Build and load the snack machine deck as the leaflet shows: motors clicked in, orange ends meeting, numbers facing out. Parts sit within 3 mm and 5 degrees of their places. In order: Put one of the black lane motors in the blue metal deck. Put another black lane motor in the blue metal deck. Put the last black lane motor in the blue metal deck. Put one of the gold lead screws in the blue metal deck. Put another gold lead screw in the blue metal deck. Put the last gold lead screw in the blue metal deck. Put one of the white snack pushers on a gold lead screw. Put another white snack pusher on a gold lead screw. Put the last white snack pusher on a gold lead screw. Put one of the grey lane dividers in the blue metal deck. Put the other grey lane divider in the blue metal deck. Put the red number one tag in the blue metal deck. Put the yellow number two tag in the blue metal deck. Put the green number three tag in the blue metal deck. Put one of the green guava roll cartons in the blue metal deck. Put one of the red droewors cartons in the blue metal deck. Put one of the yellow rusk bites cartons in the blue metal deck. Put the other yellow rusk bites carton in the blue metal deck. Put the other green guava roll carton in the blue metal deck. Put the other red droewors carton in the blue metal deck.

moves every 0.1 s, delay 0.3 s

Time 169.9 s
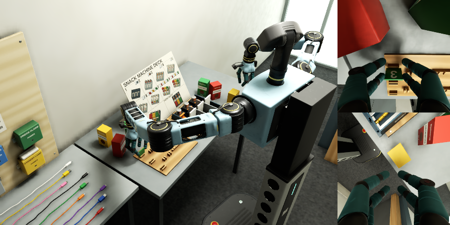C538 R609747626500600500467500594016t518484631i519516631m481516631r481484631e685686626 L470775526514598490560500580031t519524631i519476631m481473632r481527632e499701467

L542469524500532498500
L547473527499536497500r500494499
L550478529499538497500m500506499r500494498
L552482530499539497500e493495530
L553485531498540497500r500494498e493493534
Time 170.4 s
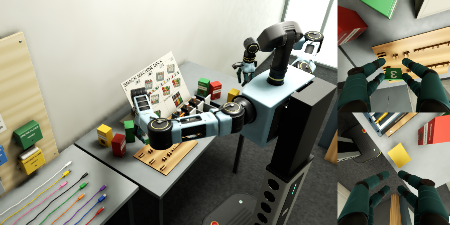C538 R609747626500600500467500594016t518484631i519516631m481516631r481484631e685686626 L481761533511598486582499558033t519525631i519475631m481473631r481526632e498698468

L553487531498540497500m500507498
L553489530498540498500r500493499
L553490530498540498500m500508498
L553492530498540498500
L553493530498540498500
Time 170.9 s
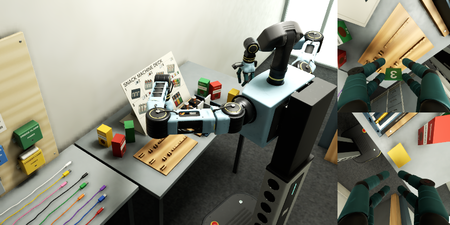C538 R609747626500600500467500594016t518484631i519516631m481516631r481484631e685686626 L503754546504598479600497503033t519525631i519475631m481474631r481526631e496696480

L553494530498540498500m500508499r500492498
L553495530498540498500e513496555
L553497529498540499500m500509498e518487556
L553498529498540499500m500509498r500491498e523485556
L553499529498540500500e527487554
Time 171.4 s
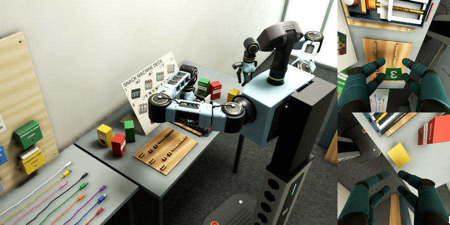C538 R609747627500600500467500594016t518484631i519516631m481516631r481484631e685686626 L525751560492597476584494446033t519525631i519475631m481474631r481526631e497695501

L553499529498540500500m500510498e530494551
L553501529498540500500e534497549
L553502529499540500500r500490498e538489545
L552504528499540501500e542486542
L552505528499540501500e542493537
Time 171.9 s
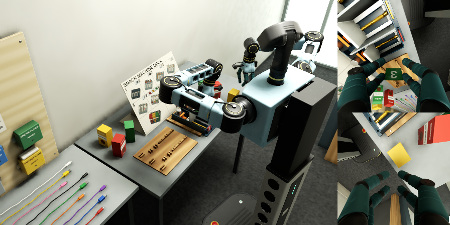C538 R609747627500600500467500594016t518484631i519516631m481516631r481484631e685686626 L550750574478596482533490406033t519525631i519475631m481474631r481526631e510690529

L551507528499540501500m500511497e544498534
L551510528500539501500r500489497e544503530
L549514527500538501500e543507526
L542521523500533501500m500511497
L531529517501525500500e527519514
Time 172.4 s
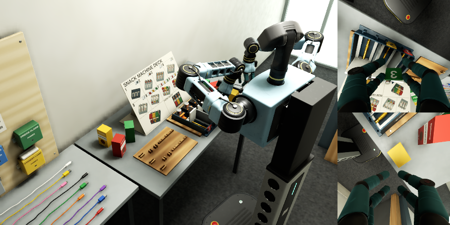C538 R609747627500600500467500594016t518484631i519516631m481516631r481484631e685686626 L570752586469595494480487403033t519525631i519475631m481474631r481526631e525687543

L519533511501515500500m500512497e518522509
L509533505r500488497
L503525501
L500515499501501499500
L499506499
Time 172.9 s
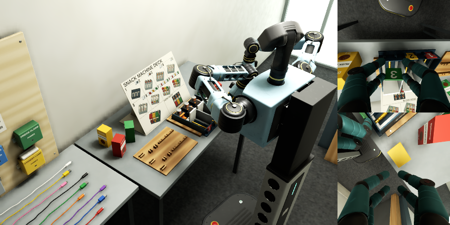C538 R609747627500600500467500594016t518484631i519516631m481516631r481484631e685686626 L585763595467594505444485418033t519525631i519475631m481474631r481526631e540693552

Lm500513497r500487497
hold
hold
hold
hold
L499499498m500514496r500486496
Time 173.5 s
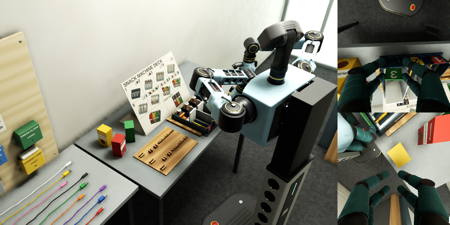C538 R609747627500600500467500594016t518484631i519516631m481516631r481484631e685686626 L586769595468594506443486419033t519525631i519475631m481474631r481526631e541696552

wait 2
L499500498
hold
Lr500485496
Lm500515496
L500500498
L500506498501500501500
L500512498
L499513499501500501500r500484496
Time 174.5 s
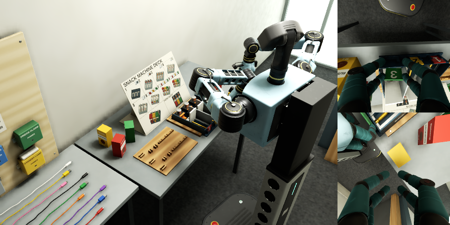C538 R609747627500600500467500594016t518484631i519516631m481516631r481484631e685686626 L585769595468595506443486419033t519525631i519475631m481474631r481526631e540696552

L498511500
L498508501m500516495
L498506500
L499504500r500484495
L501502500
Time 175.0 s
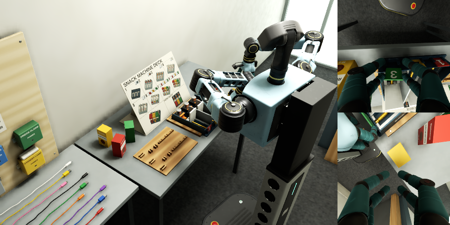C538 R609747627500600500467500594016t518484631i519516631m481516631r481484631e685686626 L585773595467594507443486419033t519525631i519475631m481474631r481525631e541698552

Lm500516495
L501500500501500500500r500483495
L500501499504501498500
L499502497506501496500m500517495
L498502495508501493500
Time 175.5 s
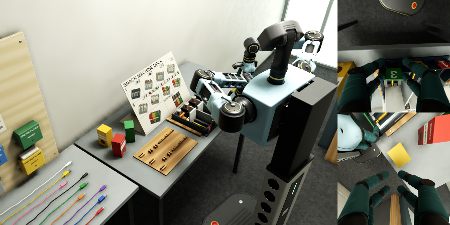C538 R609747627500600500467500594016t518484631i519516631m481516631r481484631e685686626 L585775596467594507443486419033t519525631i519475631m481475631r481525631e542699552

L497501495507501492500r500482495
L498501496505501494500
hold
Lr500482494
L500499499m500517495
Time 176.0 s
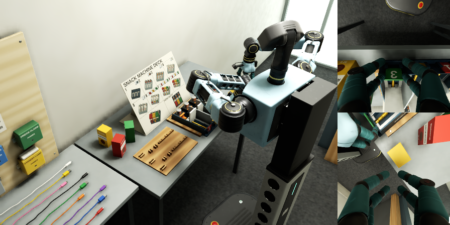C538 R609747627500600500467500594016t518484631i519516631m481516631r481484631e685686626 L584775595473595515442496419033t519525631i519475631m481475631r481526631e536698550

hold
Lr500481494
Lt500509500i500492500m500508497r500490496
Lm500507497r500492496
Lt500507500i500493500m500506497r500493497
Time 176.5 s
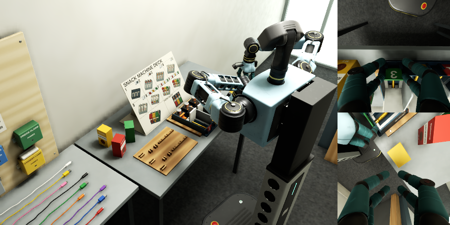C538 R609747627500600500467500594016t518484631i519516631m481516631r481484631e685686626 L584776595476595517441500419033t519525631i519475631m481475631r481525631e534698550

Lm500505498r500495498
Lm500504499r500496499
Lm500503499r500498499
Lm500502500r500499500
Lm500501500r500500499
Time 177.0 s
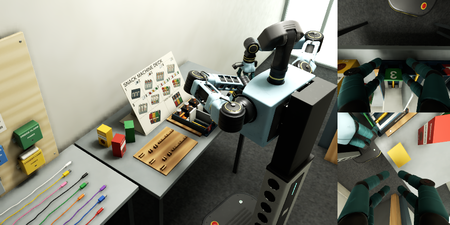C538 R609747627500600500467500594016t518484631i519516631m481516631r481484631e685686626 L584775595476595517441500419049t519533631i519468631m481473630r481526630e534698550

Lm500499500r500501500
Lm500499500r500502500
Lm500498500r500503501
Lm500496501r500504501
Lm500496501r500504501
Lm500496501r500504501
R498499499500501500500t500493500i500506500m500507500r500494500 L500499498t500505500i500494500m500493500r500507501
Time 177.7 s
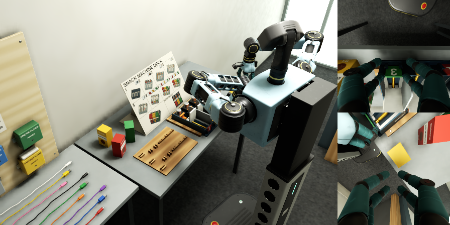C538 R609747627500600500467500594016t518484631i519516631m481516631r481484631e685686626 L584775595476595517441500419049t519533631i519468631m481471630r481529630e534698550

R490496504500504500500t500482500i500518500m500518500r500482500 L500493499t500507500i500492500m500491500r500508500
R479494510500509500500t500477500i500523500m500523500r500477500 L499485499m500493500r500507500
R466494517500515500500i500518500 L499475499
R456496522500520500500 L497467497500497499500
R449498526501523500500e448481512 L487464493500487499500
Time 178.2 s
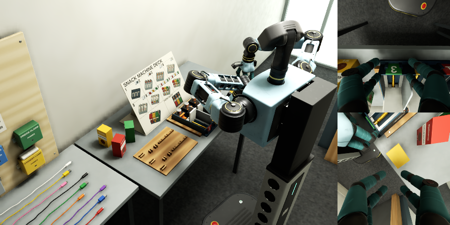C538 R607746628500600499470500595037t518473631i519526631m481526631r481474632e684685627 L584774595476595517441500419059t519538631i519462631m481463631r481537631e534698550

R445500528501525501500e442485510 L476466488500474499500
R443502529501526501500e441490507 L466472483499464498500
R442503529501526501500e440496504 L461478481499458498500
R444506528502525501500e440502501 L458484480499456498500
R446508527502524501500e442506497 L457487480499455498500
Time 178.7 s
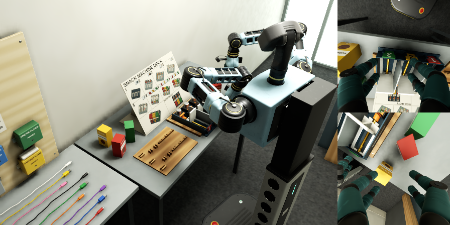C538 R588746638501600499500501600063t518460631i519539631m481539631r481461631e665678632 L579761592474596513457501410064t519540631i519460631m481460631r481540631e530692547

R452511524502522501500e446510495 L456490479499454498500
R458513521501519502500e452512493 L457491479500454497500
R468516516502514502500e462515494 L457492479501454498500
R478517511502510501500e472514494 L457493479501455498500
R488512506502506501500 L457493479501455498500
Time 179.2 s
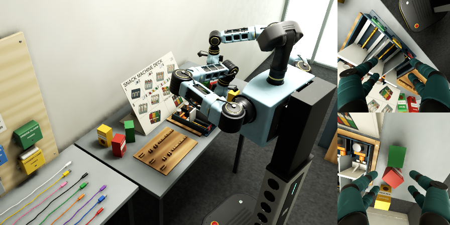C538 R565749651501600499535501594063t518460631i519540631m481540631r481460631e639678632 L561754584476597495521500402064t519540631i519460631m481460631r481540631e518690539

L457494479501455498500
L457494479501455499500
L457495479501456499500
L458496479502456499500
L457496479502456500500
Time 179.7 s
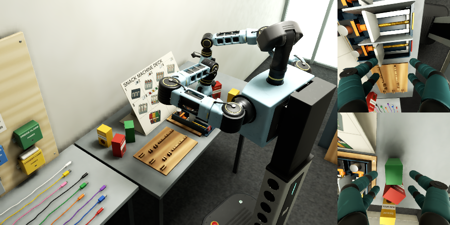C538 R557754655500600500547500589063t518460631i519540631m481540631r481460631e628683630 L543752575487598484578500437064t519540631i519460631m481460631r481540631e506691524

L458496478502455500500
L458496478502455500500
L458497479503455501500
L458497479502456501500
L458498479502456502500
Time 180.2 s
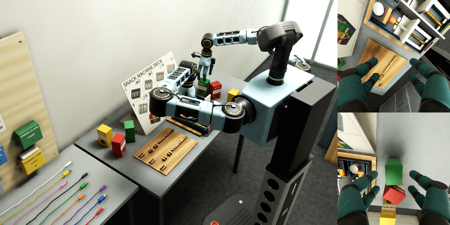C538 R557754655500600500546500589063t518460631i519540631m481540631r481460631e628683630 L524750567500599483600500499064t519540631i519460631m481460631r481540631e498692506

L458498479502456502500
L458498478502456502500e500499467
L458498478501456502500e501499471
L459499478501456502500e503499473
L459500479501456503500e503500476
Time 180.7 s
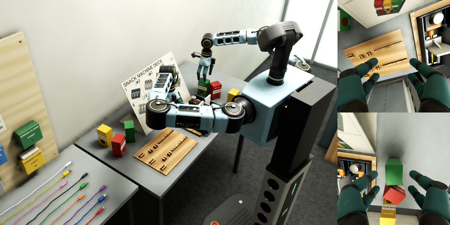C538 R557754655500600500546500589063t518460631i519540631m481540631r481460631e628683630 L506749558508599490579500561064t519540631i519460631m481460631r481540631e495693488

L459499479501456503500
L459498480500455503500
L459500479500455503500
L459501479500456503500
L459501479499456504500
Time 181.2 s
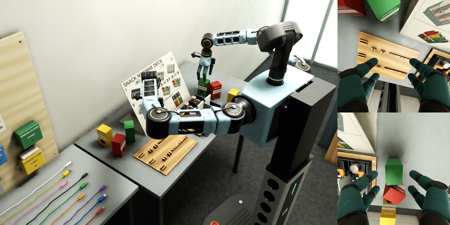C538 R557754655500600500546500589063t518460631i519540631m481540631r481460631e628683630 L487749549509600498524500597064t519540631i519460631m481460631r481540631e496693476

L459501479499456504500
L460502480498455503500
L460502480498456503500
L460503480498457503500
L462504481498458503500
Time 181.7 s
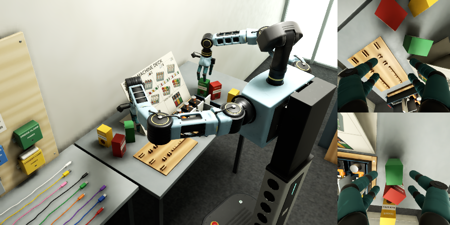C538 R557754655500600500546500589063t518460631i519540631m481540631r481460631e628683630 L469749540505600502458500591064t519540631i519460631m481460631r481540631e498693469

L466505483498462502500e498498509
L470506485498466502500
L476508488498473502500
L482509491499479502500
L490507495499488501500
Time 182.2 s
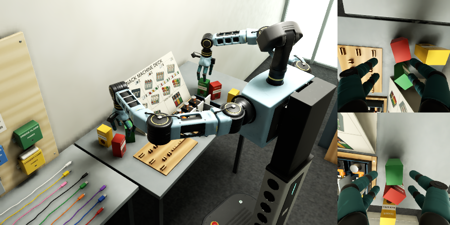C538 R557754655500600500546500589063t518460631i519540631m481540631r481460631e628683630 L452752532502600501413501549064t519540631i519460631m481460631r481540631e498694470

L496503498
hold
L501499500500500501500
hold
hold
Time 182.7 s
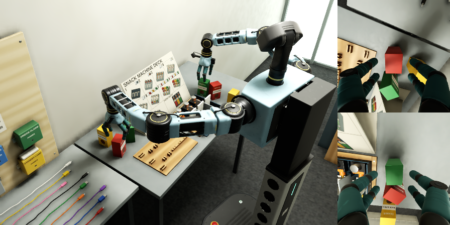C538 R557754655500600500546500589063t518460631i519540631m481540631r481460631e628683630 L445755529501600500404501527064t519540631i519460631m481460631r481540631e497694472

R502507499
R502515499 L502499500
R502518500499500500500
R502517500
R502515500
R502514500t500505500i500495500m500495500r500505500
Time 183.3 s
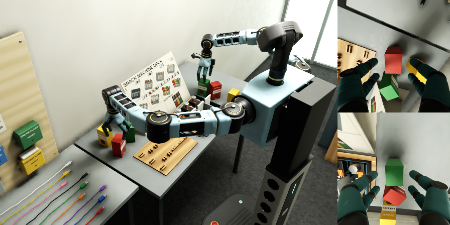C538 R557756654500600500546500589063t518460631i519540631m481540631r481460631e628684630 L445755529500600500404500527064t519540631i519460631m481460631r481540631e497694472

R502512500
R502509500t500505500i500495500m500495500
R501505500t500505500i500495500m500495500r500505500
Rt500505500i500495500m500495500r500505500
Rt500505500i500495500m500495500r500505500
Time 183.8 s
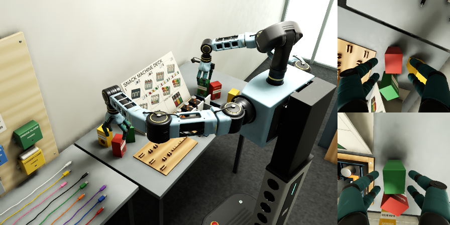C538 R557763655500600499546500589057t518463631i519537631m481537631r481463631e627687631 L445755529500600500404500527064t519540631i519460631m481460631r481540631e497694472

Rt500505500i500495500m500495500r500505500
Rt500505500i500495500m500495500r500505500
Rt500505500i500495500m500495500r500506500
Rt500501500i500498500m500498500r500502500
Rt500504499i500493498m500493498r500507498
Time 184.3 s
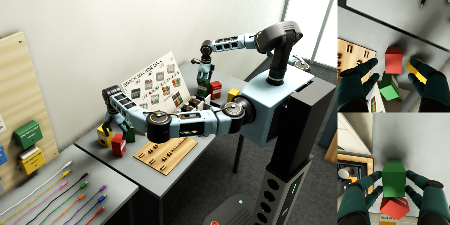C538 R557765655500600500546500589044t518470631i519530631m481531631r481469631e627688631 L445755529500600500404500527064t519540631i519460631m481460631r481540631e497694472

R502495499t500507498i500487497m500487497r500511497
R502486499t500509498i500485496m500485496r500514496
R502473500i500486497m500486497
R501461500e502481497
R502450499m500487497
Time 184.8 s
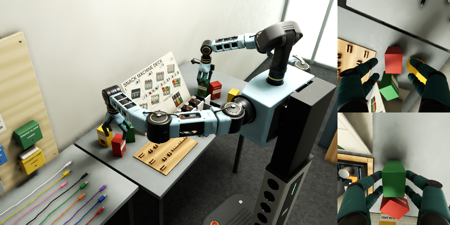C538 R557764655500600500546500589040t518472631i519529631m481528631r481472631e627688631 L445755529500600500404500527064t519540631i519460631m481460631r481540631e497694472

R502440499
R503441491500493500500
R506451478500481500500
R509466463500468499500
R511479454500460499500e516486500
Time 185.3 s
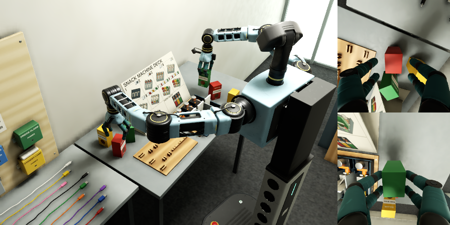C538 R557742654499600500545500589039t518473631i519528631m481528631r481473631e630678630 L445755529500600500404500527064t519540631i519460631m481460631r481540631e497694472

R512488449500456499500e515489500
R512492448499455500500e513492500
R512495447499455499500e510495500
R512497447499454499500e507496500
R512499448499455499500
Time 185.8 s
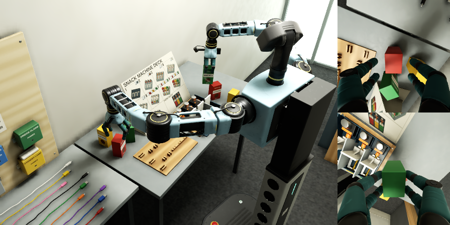C538 R561733636500600501491499600039t518473631i519528631m481528631r481473631e638672630 L445755529500600500404500527064t519540631i519460631m481460631r481540631e497694472

R512501449499456500500
R511506454499460500500
R509513463499467500500
R506520474499478499500
R504526486499488499500
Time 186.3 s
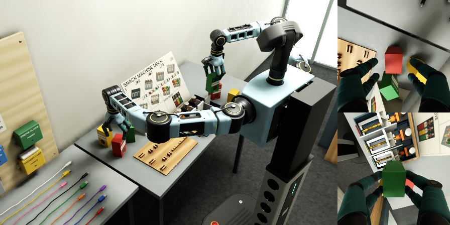C538 R565733614500600501432499574039t518473631i519528631m481528631r481473631e640671630 L445755529500600500404500527064t519540631i519460631m481460631r481540631e497694472

R503523494
R502514499e498504501
hold
hold
hold
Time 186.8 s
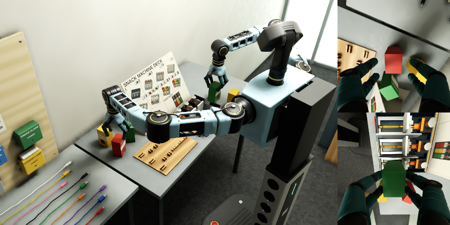C538 R566741607501600500419500559039t518473631i519528631m481528631r481473631e638674631 L445755529500600500404500527064t519540631i519460631m481460631r481540631e497694472

hold
R500508501
R499516501
R497522502
R497523503
R497521503
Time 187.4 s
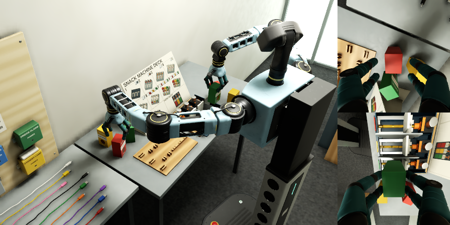C538 R566742607500600500419500559039t518473631i519528631m481528631r481473631e638674631 L445755529500600500404500527064t519540631i519460631m481460631r481540631e497694472

R499518502
R500516501
R500515501500500501500
R500512501
R501509500e498502500
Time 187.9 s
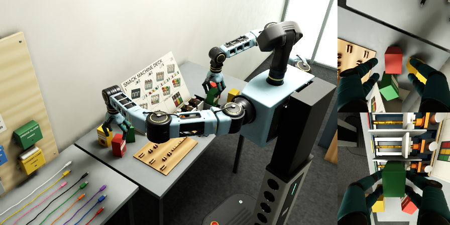C538 R565752609501600500419501559039t518473631i519528631m481528631r481473631e635678631 L445755529500600500404500527064t519540631i519460631m481460631r481540631e497694472

R501506500e497500499
R502505500
R501503500
hold
hold
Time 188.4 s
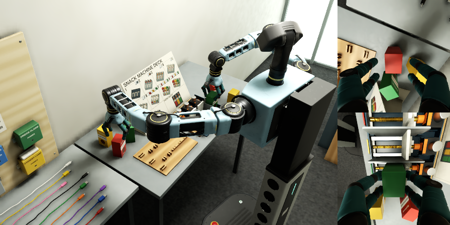C538 R564757609500600500419500559039t518473631i519528631m481528631r481473631e634680632 L445755529500600500404500527064t519540631i519460631m481460631r481540631e497694472

hold
Rt500506499i500490498m500490498r500509498
Rt500502500i500497500m500497500r500503500
Rt500499500i500501500m500501500r500499500
Rt500497500i500503500m500503500r500497500
Rt500495500i500505500m500505500r500495500
Rt500494500i500505500m500505500r500494500
Rt500496500i500503500m500503500r500496500
hold
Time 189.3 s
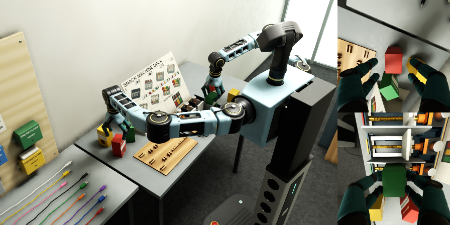C538 R564758609500600500419500559043t518471631i519530631m481530631r481471631e634680632 L445755529500600500404500527064t519540631i519460631m481460631r481540631e497694472

hold
hold
R502493500
R502486500t500494500i500506500m500506500r500494500
R505477501500496500500t500488500i500512500m500512500r500488500
R509473503500490500500
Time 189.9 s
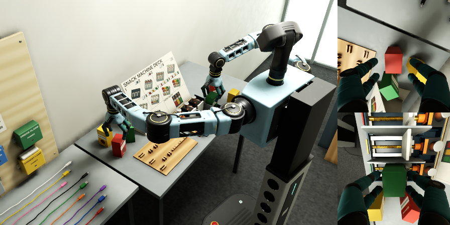C538 R564758609500600500419500559052t518466631i519534631m481534631r481466631e634680632 L445755529500600500404500527064t519540631i519460631m481460631r481540631e497694472

R516475508500479500500
R523480513500470500500t500498500
R529486515500462500500e530499504
R532491516500458499500e533501504
R532495517500457499500e533504503
